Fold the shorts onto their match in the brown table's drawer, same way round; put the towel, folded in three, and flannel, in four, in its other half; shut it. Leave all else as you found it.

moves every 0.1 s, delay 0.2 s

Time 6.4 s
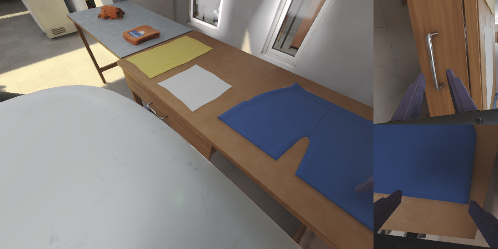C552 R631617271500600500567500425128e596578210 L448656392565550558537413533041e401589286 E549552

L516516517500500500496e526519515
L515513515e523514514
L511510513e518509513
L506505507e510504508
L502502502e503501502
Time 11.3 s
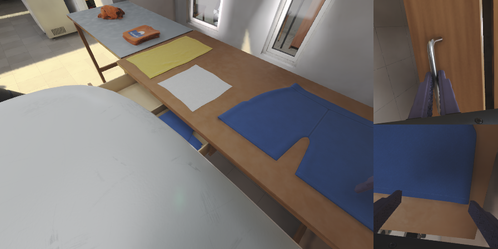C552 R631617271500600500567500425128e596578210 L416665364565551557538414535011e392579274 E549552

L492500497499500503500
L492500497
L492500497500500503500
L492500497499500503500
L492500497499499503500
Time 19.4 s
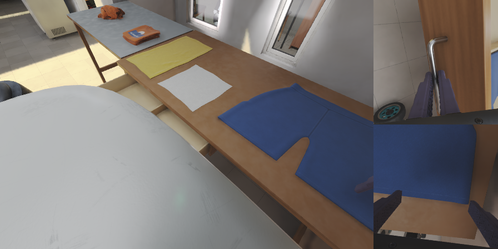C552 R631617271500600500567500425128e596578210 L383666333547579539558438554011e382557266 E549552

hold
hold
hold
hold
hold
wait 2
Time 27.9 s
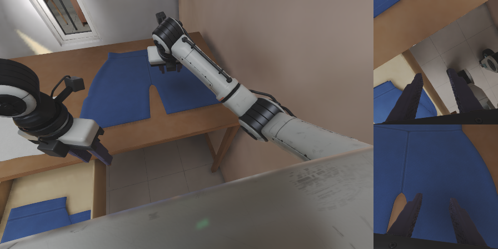C558 R483609385491582557599500515052e544580303 L439608288500600500599500489050e376549248 E486557

hold
B501500500
B508500500
B519500500
B532500499
B543500499
B551500499
B557500499
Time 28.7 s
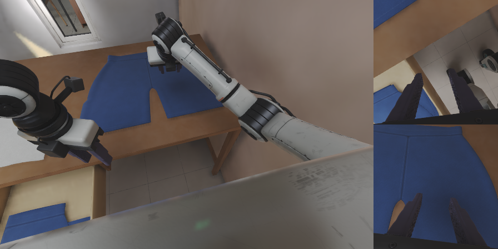C557 R483609385491582557599500515052e544580306 L439608288500600500599500489050e375549251 E486557

B562500499
B565500499
B564500499
B561500499
B556500500
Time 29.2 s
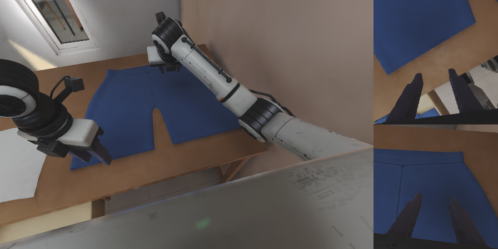C558 R483609385491582557599500515052e544580307 L439608288500600500599500489050e375549252 E486557

B549500500
B541500499
B530500499
B518500500
hold
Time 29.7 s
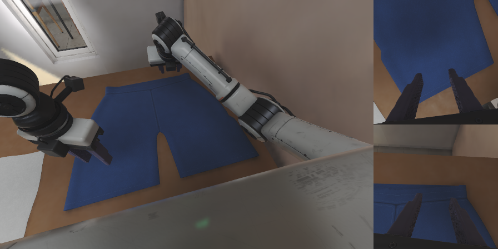C558 R483610385491582557599500515052e544580304 L439609288500600500599500489050e376549249 E486557

hold
hold
hold
hold
hold
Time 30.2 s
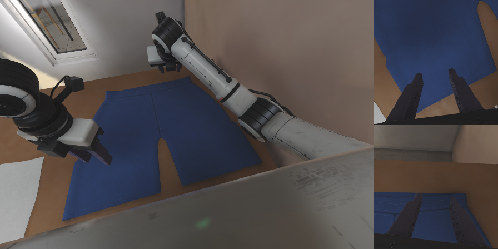C558 R483609385491582557599500515052e544580303 L439608288500600500599500489050e376549248 E486557

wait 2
B500500501
B500500503
B500500505
B500500507
B500500509
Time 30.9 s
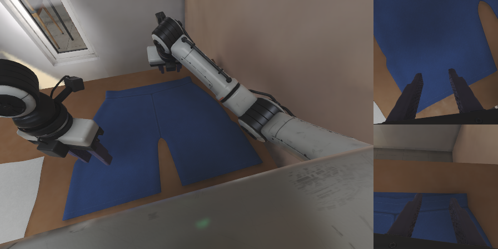C558 R483609385491582557599500515052e544580303 L439608288500600500599500489050e376549248 E486557

B500500511
B500500512
B500500513
B500500515
B500500516
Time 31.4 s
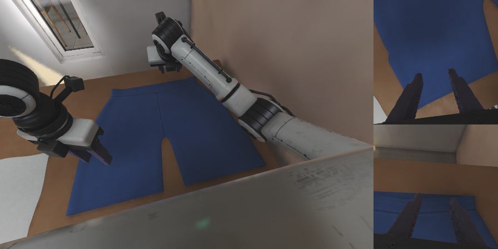C558 R483609385491582557599500515052e544580304 L439608288500600500599500489050e376549248 E486557

B500500516
B500500517
B500500517
B500500517
B500500517
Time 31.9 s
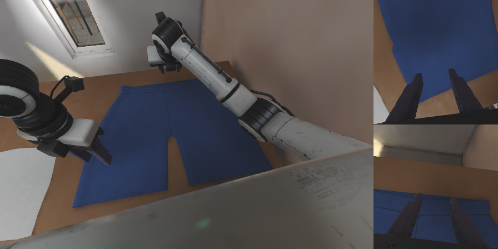C558 R483609385491582557599500515052e544580304 L439608288500600500599500489050e376549247 E486557

B500500517
B500500516
B500500515
B500500514
B500500512
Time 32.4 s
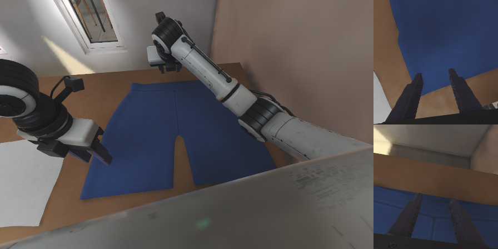C558 R483609385491582557599500515052e544580304 L439608288500600500599500489050e376549248 E486557

B500500511
B500500509
B500500507
B500500505
B500500504
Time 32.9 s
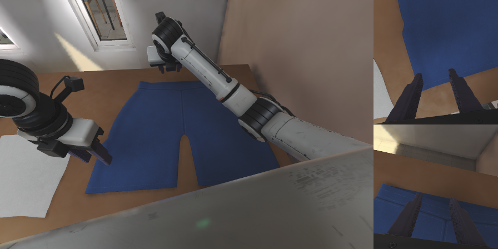C558 R483609385491582557599500515052e544580303 L439608288500600500599500489050e376549248 E486557

hold
hold
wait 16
R499500500
R495499499500499500500
R488498498501497501500e499497502
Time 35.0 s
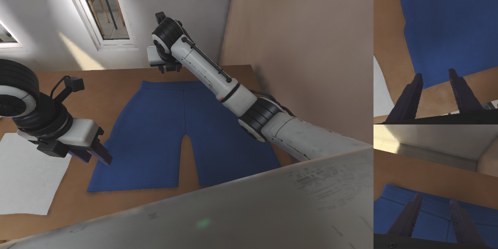C558 R483609385491582557599500515052e544580303 L439608288500600500599500489050e376549248 E486557

R479498496502495501500e498494504
R471498494502493501500e496490506
R463499490502491502500e494488507
R459499487502490502500e494486507
R457502485501490502500e493483508
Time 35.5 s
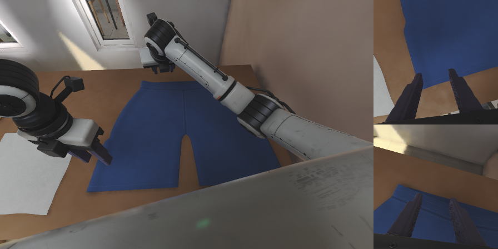C558 R472608383485580558597501523052e542576306 L439608288500600500599500489050e376549248 E486557

R458504484501489502500e492482509
R462507483501490501500e493481508
R467510484500491501500e493479508
R473513486500492501500e493477509
R480515490499493500500e494476508
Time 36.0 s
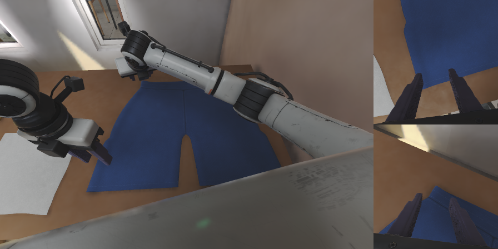C558 R450611374473578556591502541052e538566310 L439608288500600500599500489050e376549248 E486557

R488515495499495499500e494475507
R495514501e494475506
R502512508e496477505
R507509513500501500500e497478504
R510505516501502500500e496479504
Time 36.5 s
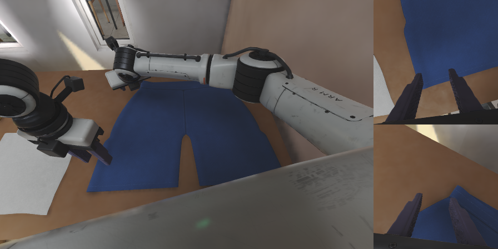C558 R443619372469578554588501548052e534553313 L439608288500600500599500489050e376549248 E486557

R512502518502503500500e497480503
R513499520502503500500e497483502
R512496519501503500500e497485501
R510495516501503501500e499488501
R508496513502503501500e500491500
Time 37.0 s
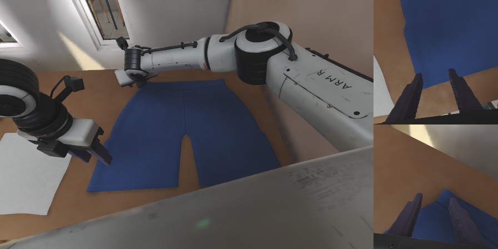C558 R448620381472577558590500544052e532543314 L439608288500600500599500489050e376549248 E486557

R506497509e500494500
hold
hold
hold
hold
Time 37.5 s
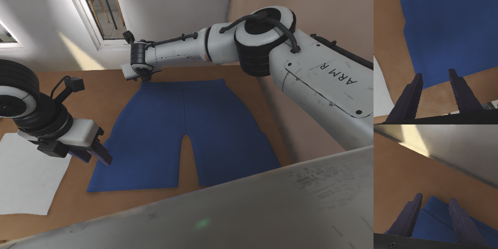C558 R451619386473575560591500541052e532540315 L439608288500600500599500489050e376549248 E486557

R500501500 L496503496500499500500
R500502501 L491506491500497500500
R500504501 L486511486500494500500
R500505500 L483516483500493500497
R499507501 L483520484500492500500
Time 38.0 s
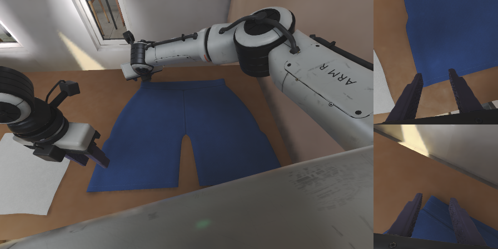C558 R451619386473575560591500541052e532541314 L436611285500600500600500494050e374549243 E486557

R499509502 L485523486500492500500
R499511501 L489525489500493500500
R499511502 L493525493500495500500
R499511502 L496523496500497500500
R499510502 L498521498
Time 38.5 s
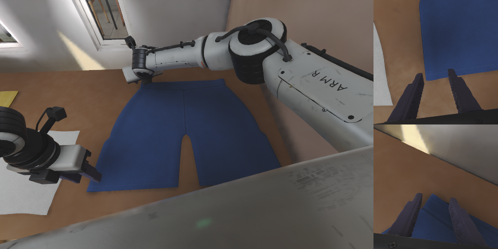C558 R451624387473575560591500541052e530545313 L429624278500600500600500507047e370552231 E486557

R499507502 L499516499
R499505501 L500510500
hold
L500501500
R500500500
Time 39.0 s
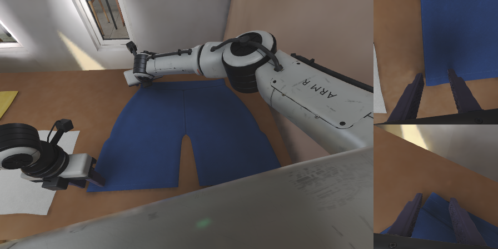C558 R451628388473575560591500541052e528548312 L428631277500600500600500508047e371554230 E486557

hold
R500501500
R500504501 L500502500
R499506501 L500504500
R499507501 L500505500
R499507501 L500504500
R499505502
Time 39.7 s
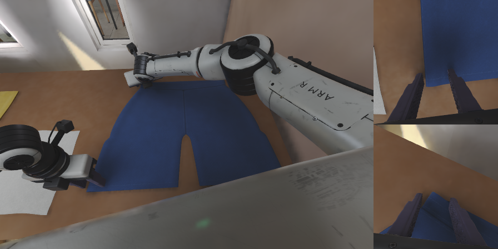C558 R450630388473575560591500541052e527550311 L428632277500600500600500508047e371555230 E486557

R499503502
R499502501 L500501500
R499501501 L500502500
R500501501
L500501500
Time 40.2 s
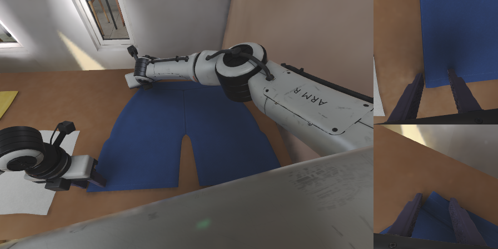C558 R450632389473575560591500541052e525552310 L428633277500600500600500508047e371555230 E486557

R500501501 L500502500500500500497
L500502500500500500509
R499502501 L500502500
L500502500
L500502500
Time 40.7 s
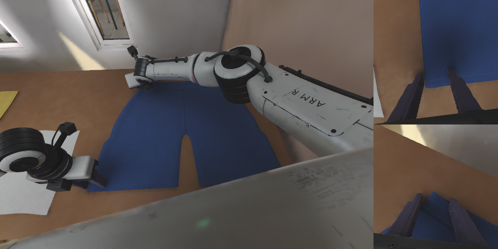C558 R450632389473575560591500541052e525553309 L428634277500600500600500508047e371556230 E486557

L500503500
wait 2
R499502501
hold
R500503501
R500503501500500500497
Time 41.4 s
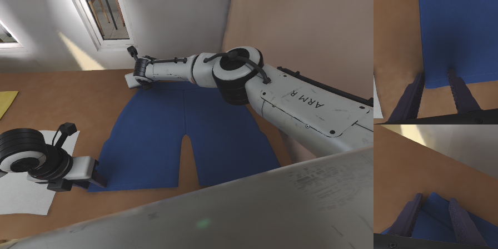C558 R450632390473575560591500541052e524553309 L428634278500600500600500508046e371556230 E486557

hold
hold
R500503501 L500503500
hold
R499503501499500500496 L499503500500500500496
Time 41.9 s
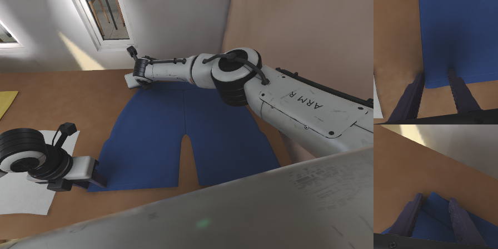C558 R450632390473575560591499541049e524553309 L428634278500600500600500508046e371556230 E486557

hold
hold
hold
hold
L499503500
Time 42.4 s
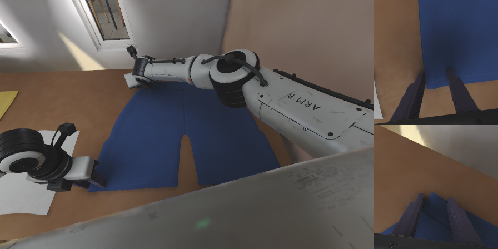C558 R449632390474575560591499541045e523554308 L428634278501600501600499508042e371556230 E486557

hold
R500504500
hold
hold
L499504500
hold
L499503500
hold
R499504501
hold
R500504500
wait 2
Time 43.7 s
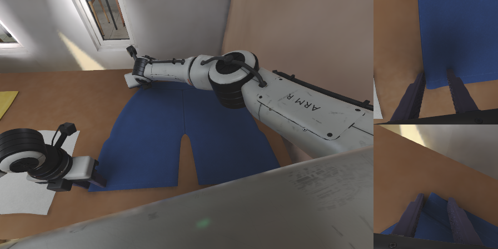C558 R449632391474575560591499541045e523554308 L428634278501600500600499508042e371556230 E486557

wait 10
R499505501
R499504500
R500504500 L499504500
hold
L499503500
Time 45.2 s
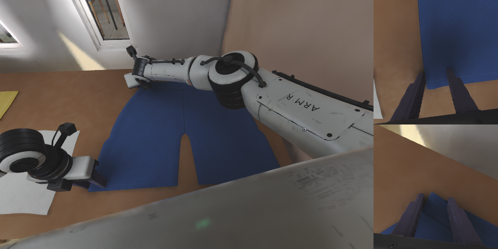C558 R449632391474575560591499541045e522554308 L428634278501600501600499507042e371556230 E486557

hold
R500505500
hold
hold
L499504500
hold
L499503500
R500504500
hold
R500505500
hold
hold
L499504500
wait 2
L499503500
R500504500499500501495 L499503500500500501495
hold
R500505500
hold
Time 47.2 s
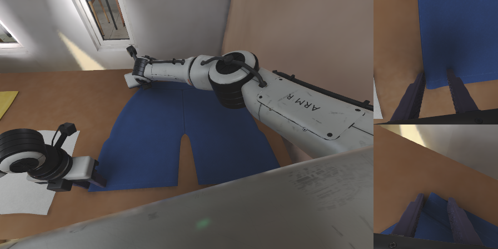C558 R449632391473575560591500541044e523554308 L428634278500600501600500507042e371556230 E486557

hold
L499504500
R500505500499499500495 L499504500499500500496
hold
R499505499499500500497 L498503499499500501497
hold
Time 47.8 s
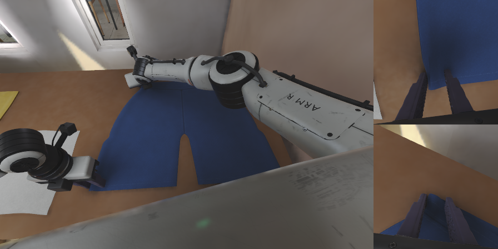C558 R449632391473575560591499542036e523554308 L428634278501600500600499507033e371556230 E486557

R499505499499500501497 L498504499500500501497
hold
hold
R499505499499500500500
R499505499499500500495 L498504499499500501496
hold
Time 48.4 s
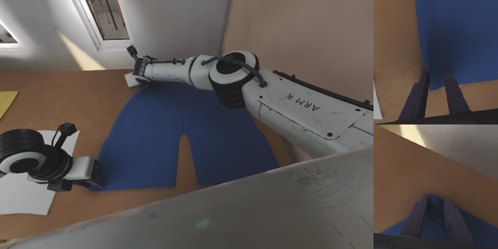C558 R449632391473575560591499541031e523554308 L428634278501600501600499507028e370556230 E486557

R500505499499500500497 L498504499499500501497
hold
R499505500499500500497 L498504499499500501497
hold
R500505499499500501497
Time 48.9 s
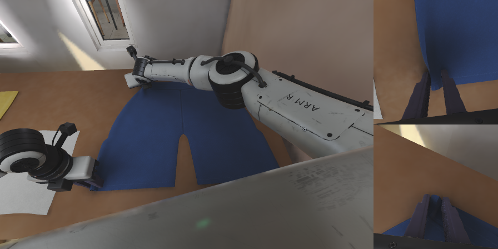C558 R449632391474575561591499541021e522554308 L428634278500600501600500507019e371556230 E486557

hold
R500506500499500500496 L499503499500500500495
hold
R500505499 L498504499
L498504499499500501500
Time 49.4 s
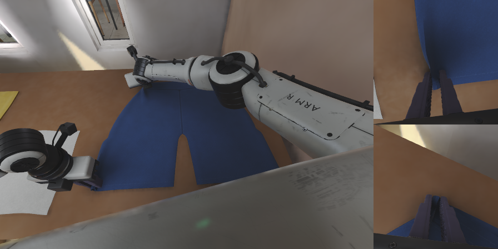C558 R449632391473575560591499541016e522554308 L428634278501600501600499507015e370556230 E486557

R500505499499500500495 L498504499499500501495
hold
R500506500
hold
R500505499499500500496 L499504499499500501495
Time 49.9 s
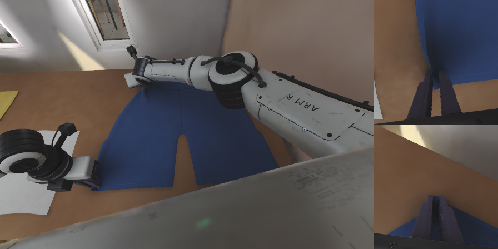C558 R449632391473575560591499541012e522554308 L428634278500600501600500507013e370556230 E486557

hold
L499505499499500500500
R501506500
L499504499499500500495
R501505500
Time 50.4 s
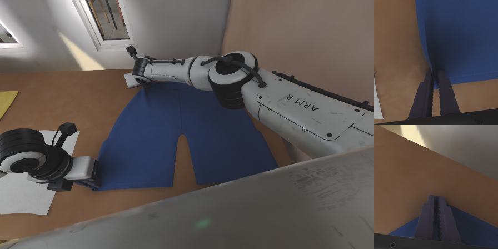C558 R449632391473575560591499541008e522554308 L428634278500600501600500507011e371556230 E486557

hold
hold
R501506500 L499504499
hold
hold
R501505500 L499504499
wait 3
R501506500
L499503498
hold
R501505500 L499504499
hold
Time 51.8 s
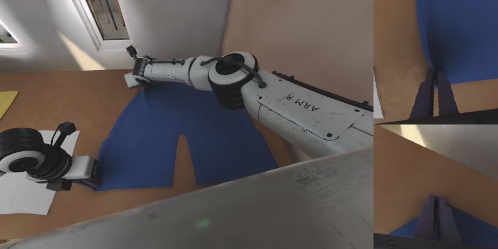C558 R449632391473575560591499541008e522554308 L428634278500600501600500507008e370556230 E486557

hold
hold
hold
R501506500
hold
hold
R501505500
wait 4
R501506500
hold
hold
R501505500
hold
hold
hold
R501506500
hold
hold
R501505500
hold
hold
hold
R501506500
hold
hold
R501505500
hold
hold
hold
R501506500
hold
hold
hold
R501505500
